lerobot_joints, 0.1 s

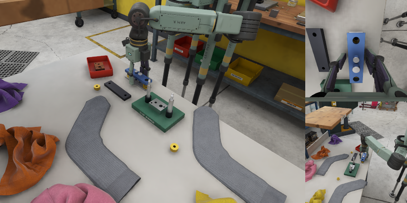R joints -88 105 77 129 70 90 42, 556 124 26, 0 0 -100, -100 -9 0, 56. Torso joints 539. Base. Camera 959 652 480, -52 -55 -66, -77 64 7
{"j1.pos": -88.4, "j2.pos": 105.0, "j3.pos": 76.9, "j4.pos": 129.5, "j5.pos": 70.1, "j6.pos": 90.4, "j7.pos": 41.7, "grip.pos": 47, "t1.pos": 538.6, "forward.pos": 0.0, "left.pos": 0.0, "turn_left.pos": 0.0}

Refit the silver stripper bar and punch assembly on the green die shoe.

{"j1.pos": -88.4, "j2.pos": 104.6, "j3.pos": 77.7, "j4.pos": 129.9, "j5.pos": 71.0, "j6.pos": 89.8, "j7.pos": 41.5, "grip.pos": 47, "t1.pos": 538.7, "forward.pos": 0.1, "left.pos": 0.0, "turn_left.pos": 0.0}
